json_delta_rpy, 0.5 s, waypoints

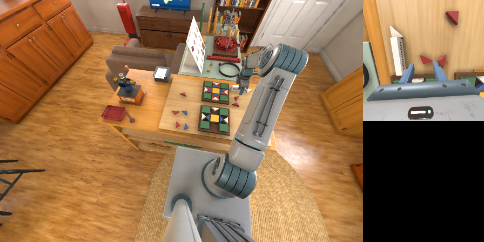R 672 -141 97, 0 -17 -99, -100 -6 1, 49. Base. Camera -12 162 757, 47 9 -88, 19 -98 0

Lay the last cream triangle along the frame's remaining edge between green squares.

{"arm": {"position": {"x": 74.8, "y": -79.1, "z": -26.5}, "rotation": {"roll": -4.6, "pitch": -0.4, "yaw": 1.5}}}
